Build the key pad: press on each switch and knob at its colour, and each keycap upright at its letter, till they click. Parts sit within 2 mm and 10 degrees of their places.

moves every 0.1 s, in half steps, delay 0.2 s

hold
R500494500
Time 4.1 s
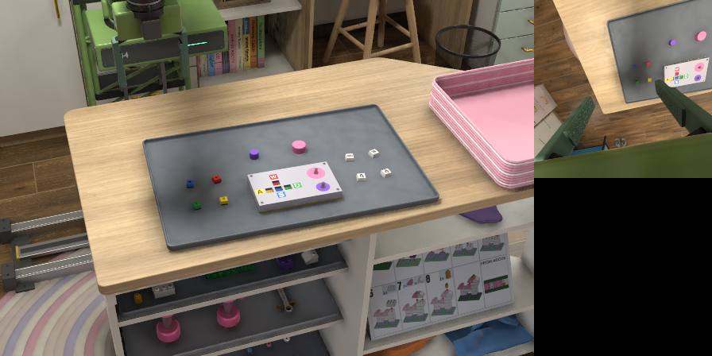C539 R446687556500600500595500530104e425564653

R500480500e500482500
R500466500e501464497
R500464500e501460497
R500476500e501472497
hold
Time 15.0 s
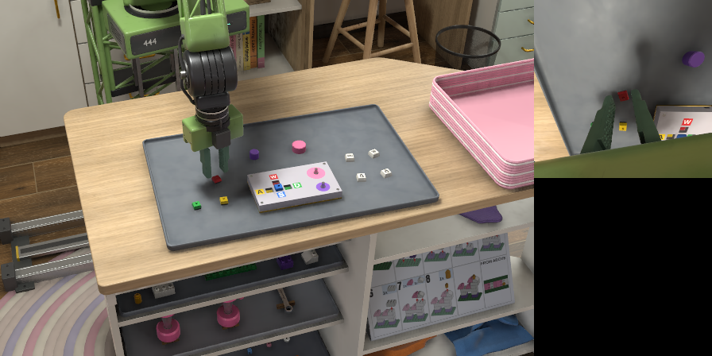C539 R472749560500600500587500550027e456587618

hold
R499512498
R499522498502500499495
R499522498
R500512500
hold
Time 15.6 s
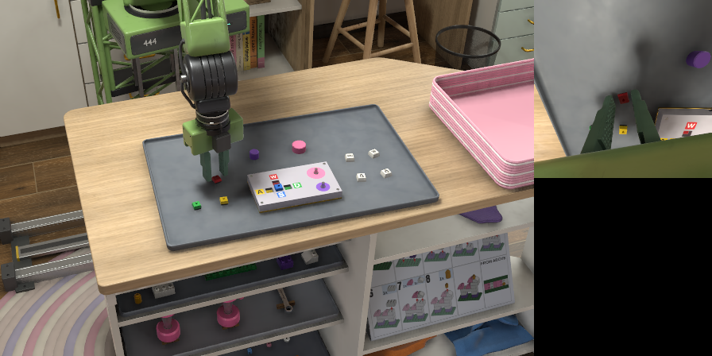C539 R471753560500600501587500550022e456589616

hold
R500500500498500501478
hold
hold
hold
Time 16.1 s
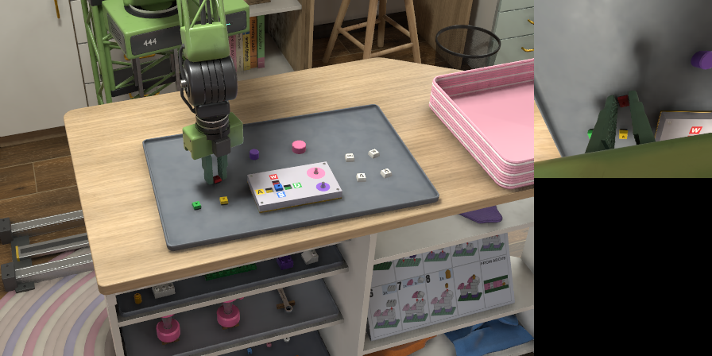C539 R472753560500600500587500550015e456589615

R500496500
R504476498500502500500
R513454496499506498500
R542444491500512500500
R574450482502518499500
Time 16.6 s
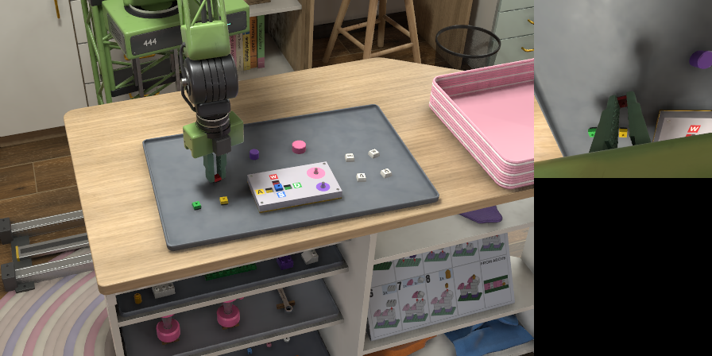C539 R472750560500600500587500549014e456586619

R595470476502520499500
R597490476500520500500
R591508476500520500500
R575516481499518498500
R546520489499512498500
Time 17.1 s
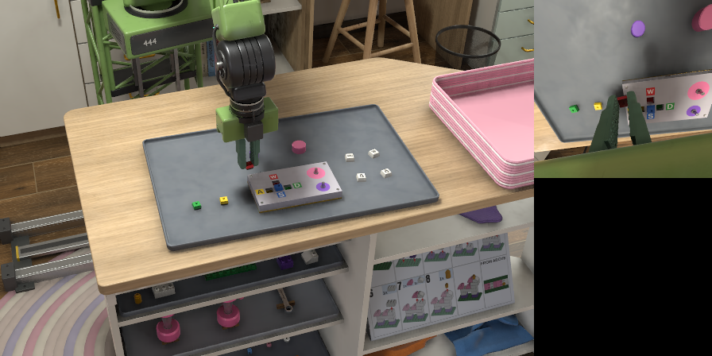C539 R496742554500600501595500531014e469588621

R520522495500506500500
R505518497
R502510499
R500502500
hold
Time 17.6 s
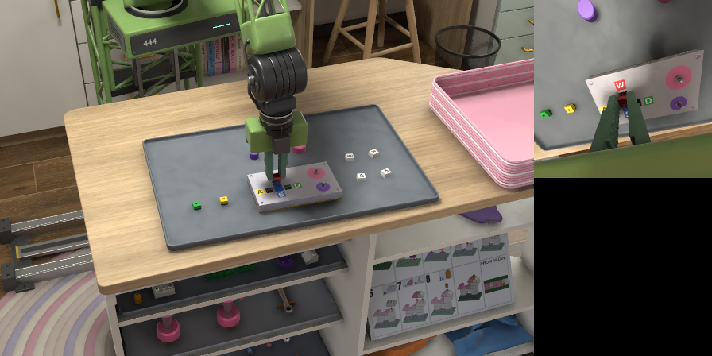C539 R503746553500600500597500526014e474593618

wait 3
R498506501
R499512503
R499516503
R501516502
R500520500500502500500
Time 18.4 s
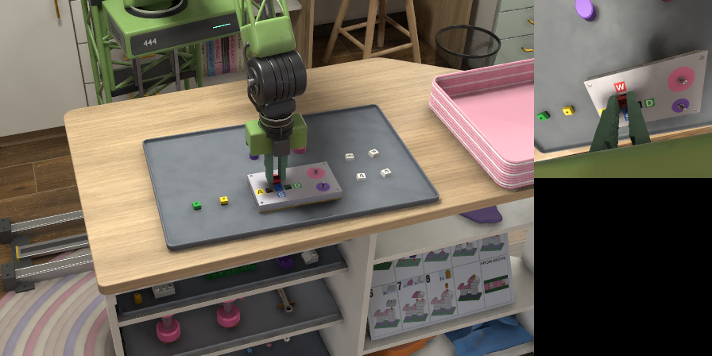C539 R502748553500600500597500526014e474594618

R500524500
R500526500
R500524500
R500514500
R500502500
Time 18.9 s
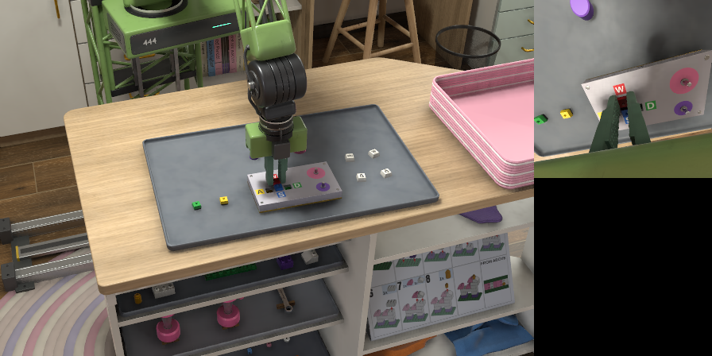C539 R502749553500600500597500525014e474594617

R500500500
hold
hold
R500500500500500500510
R500500500500500500507
hold
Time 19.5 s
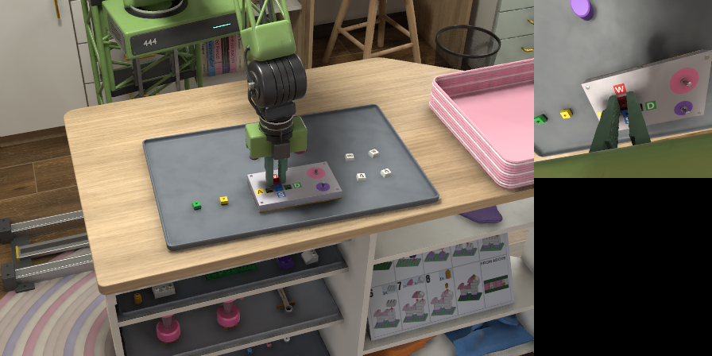C539 R502749553500600500597500525015e474594617

hold
R498492501
R497476499500498500500
R488468497500486500500
R475476490500468500500
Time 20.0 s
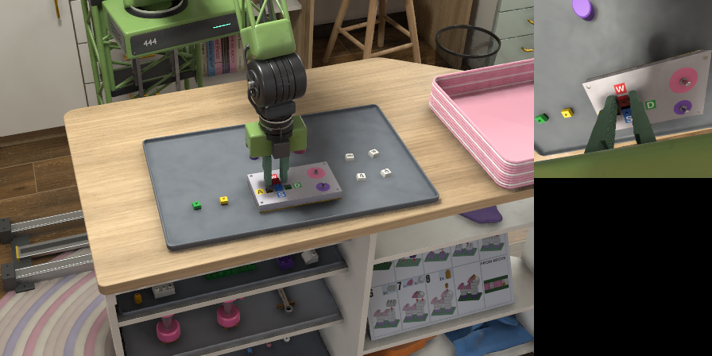C539 R502747553500600500597500526021e473593618

R464488486500452500506
R462496485500440500500
R460496486500432500500
R459498484500432500500
R459500484500432500500
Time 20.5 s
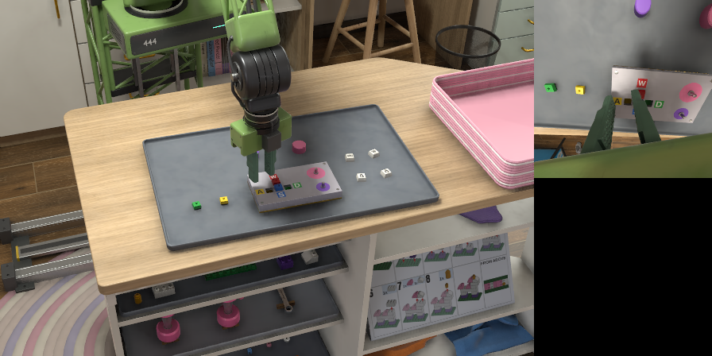C539 R493743549500600500575500567027e467590618

R462502485500430500500
R462502485500432500500
R462504485500432500500
R462508485500432500500
R462512485498436501500
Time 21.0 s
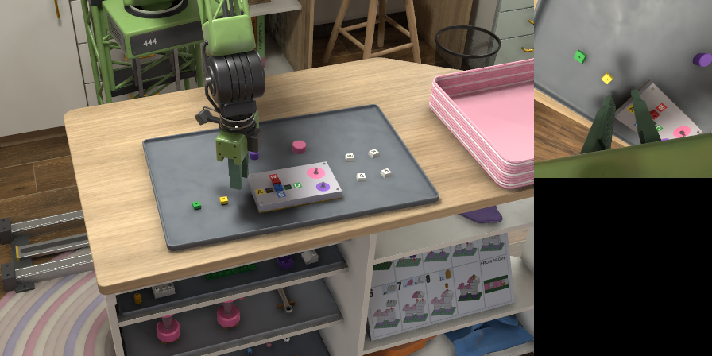C539 R482743545500600500519500598027e460591615

R471518490498450501500
R484522494500470500500
R494522496500486500500
R499514498
R500506500
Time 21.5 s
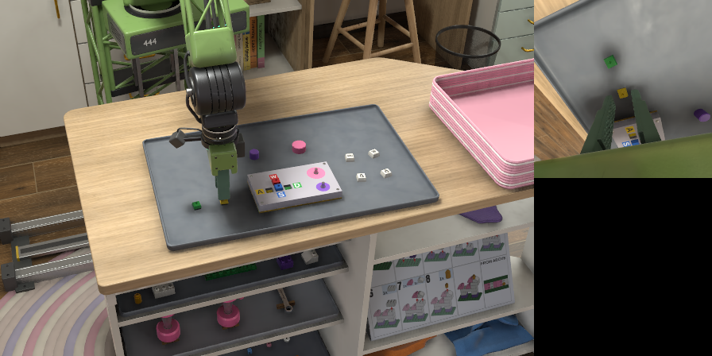C539 R476748543500600500480500598027e457594611

hold
hold
R500512500
R500522500500500500496
R502522499
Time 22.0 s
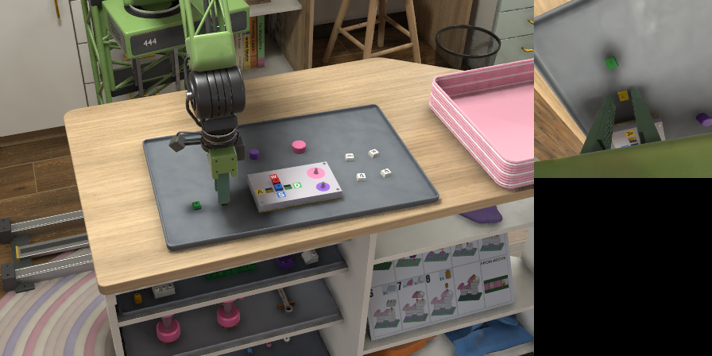C539 R476750543500600500480500598027e457595611

R500514500
hold
hold
R500498500500500500477
hold
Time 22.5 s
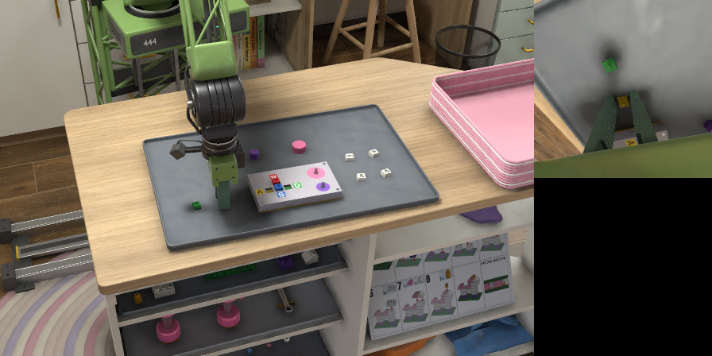C539 R476753543500600500480500598023e457597609

hold
hold
R500498500
R503482501
R507462501500498500500
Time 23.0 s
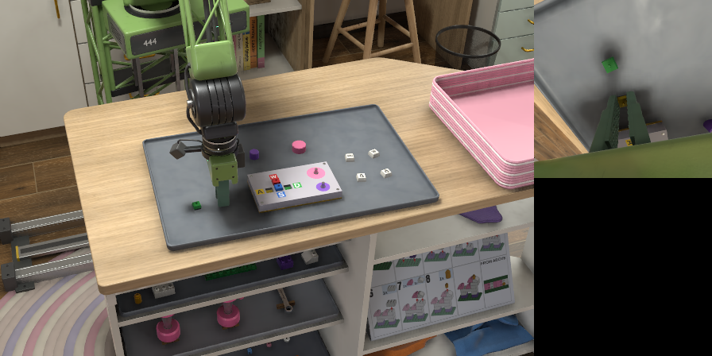C539 R476753543500600500480500598014e457597609

R527446505
R550446507500496500500
R573464509500496500500
R581488512500496500500
R572508512500496500500
